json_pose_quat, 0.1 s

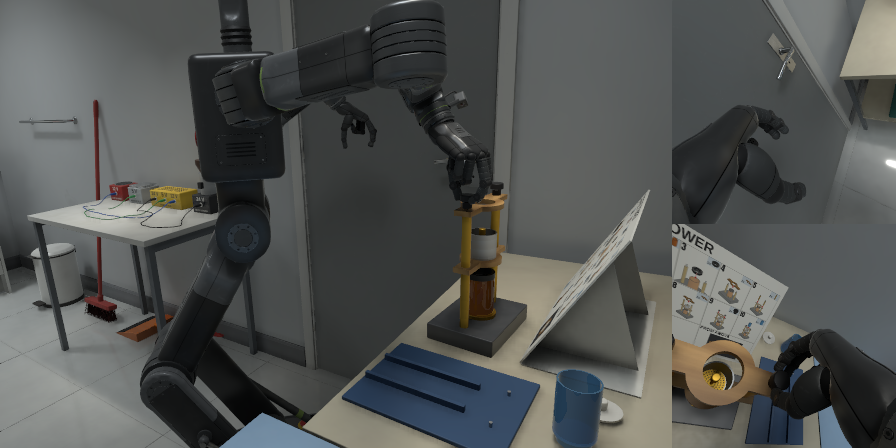R 401 -264 309, 1 1 -100, 49 -87 -1, 20, tips 14 28 124, 24 63 125, 7 63 125, -10 42 56, -22 42 51. L 324 427 345, 0 0 -100, -99 -10 0, 70, tips 15 -4 124, 24 -89 126, 6 -90 126, -10 -40 66, -22 -39 59. Base. Camera 42 -1089 503, 12 96 -27, 99 -14 -5
{"right": {"position": [0.401, -0.264, 0.309], "rotation": [0.005, -0.967, -0.256, -0.006], "gripper": 0.020, "thumb": [0.014, 0.028, 0.124], "index": [0.024, 0.063, 0.125], "middle": [0.007, 0.063, 0.125], "ring": [-0.010, 0.042, 0.056], "little": [-0.022, 0.042, 0.051]}, "left": {"position": [0.324, 0.427, 0.345], "rotation": [0.001, -0.742, 0.671, -0.002], "gripper": 0.070, "thumb": [0.015, -0.004, 0.124], "index": [0.024, -0.089, 0.126], "middle": [0.006, -0.090, 0.126], "ring": [-0.010, -0.040, 0.066], "little": [-0.022, -0.039, 0.059]}, "base": [0.000, 0.000, 0.000]}

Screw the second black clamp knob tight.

{"right": {"position": [0.401, -0.263, 0.309], "rotation": [0.002, -1.000, -0.014, -0.001], "gripper": 0.005, "thumb": [0.017, 0.042, 0.120], "index": [0.022, 0.055, 0.123], "middle": [0.006, 0.057, 0.122], "ring": [-0.010, 0.044, 0.055]}, "left": {"position": [0.324, 0.427, 0.344], "rotation": [0.000, -0.742, 0.671, -0.002], "gripper": 0.071, "ring": [-0.010, -0.040, 0.065], "little": [-0.021, -0.039, 0.059]}}
